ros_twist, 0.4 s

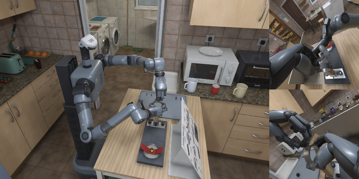R 590 -206 220, 6 95 -31, 100 -6 0, 61, tips 17 8 124, 27 85 125, 6 86 125, -13 42 57. L 589 -199 283, 0 1 -100, -28 96 1, 22, tips 18 -28 123, 25 -67 125, 6 -66 124, -13 -41 64. Base. Camera 551 -1178 1005, -10 82 -56, 99 12 0

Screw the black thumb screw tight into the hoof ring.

right_twist: {linear: {x: 0.000, y: 0.000, z: 0.000}, angular: {x: 0.00, y: 0.00, z: 0.00}}
right_gripper: {position: 0.047}
right_thumb: {thumb_x: 0.000, thumb_y: 0.000, thumb_z: 0.000}
right_index: {index_x: 0.000, index_y: 0.000, index_z: 0.000}
right_middle: {middle_x: 0.000, middle_y: 0.000, middle_z: 0.000}
right_ring: {ring_x: 0.000, ring_y: 0.000, ring_z: 0.000}
left_twist: {linear: {x: -0.001, y: -0.001, z: 0.000}, angular: {x: 0.01, y: 0.00, z: 1.10}}
left_gripper: {position: 0.028}
left_thumb: {thumb_x: -0.002, thumb_y: 0.017, thumb_z: 0.003}
left_index: {index_x: 0.000, index_y: -0.013, index_z: 0.002}
left_middle: {middle_x: 0.000, middle_y: -0.011, middle_z: 0.002}
left_ring: {ring_x: 0.000, ring_y: 0.000, ring_z: 0.000}
cmd_vel: {linear: {x: 0.000, y: 0.000}, angular: {z: 0.000}}
